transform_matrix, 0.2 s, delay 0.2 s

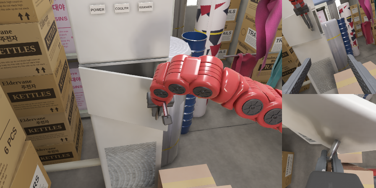R 690 -409 1014, -3 -46 -89, -100 8 0, 10. L 646 11 930, -14 -99 -7, -96 15 -24, 80. Camera 825 139 1511, -12 -80 -59, -99 15 -1
right matrix: -0.076 -0.997 -0.035 0.690 -0.884 0.083 -0.460 -0.409 0.461 -0.004 -0.887 1.014; gripper: 0.010
left matrix: -0.247 -0.959 -0.140 0.646 -0.034 0.153 -0.988 0.011 0.968 -0.239 -0.071 0.930; gripper: 0.080

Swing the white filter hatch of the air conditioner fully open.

right matrix: -0.078 -0.996 -0.040 0.692 -0.888 0.088 -0.450 -0.405 0.452 0.001 -0.892 1.014; gripper: 0.000
left matrix: -0.248 -0.959 -0.140 0.646 -0.034 0.153 -0.988 0.010 0.968 -0.240 -0.071 0.931
